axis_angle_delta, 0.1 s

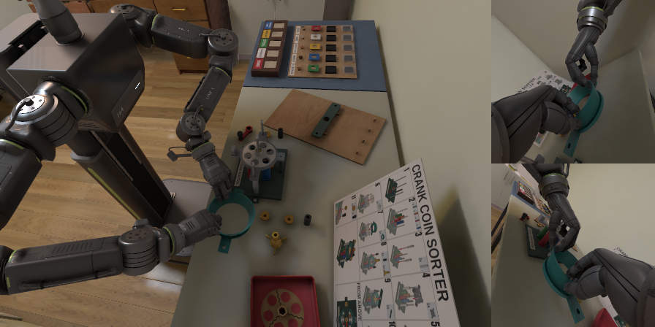R 434 -305 931, 23 26 -94, 63 70 34, 0, tips 13 33 104, 21 44 105, 5 44 104, -8 33 49, -18 33 45. L 435 -215 929, 23 -25 -94, -63 70 -34, 0, tips 12 -34 104, 22 -44 105, 5 -45 104, -8 -34 49, -18 -33 44. Base. Camera 629 -543 1556, -19 57 -80, 98 19 -10

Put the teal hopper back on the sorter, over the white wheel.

right position: 0.4 1.9 5.6; rotation: 0.74 0.68 -0.01 0.1; gripper: 0.0; thumb: 0.3 2.3 -1.1; index: -0.4 -1.1 -0.5; middle: -0.1 -0.9 -0.5; ring: -0.1 0.1 -0.1; little: 0.0 0.1 -0.1
left position: 0.3 1.9 5.6; rotation: 0.24 0.16 -0.96 0.2; thumb: 0.4 -2.4 -1.1; index: -0.4 1.2 -0.5; middle: -0.1 0.9 -0.5; ring: 0.0 -0.1 -0.1; little: 0.0 -0.1 -0.1
base: 0.0 0.0 0.0
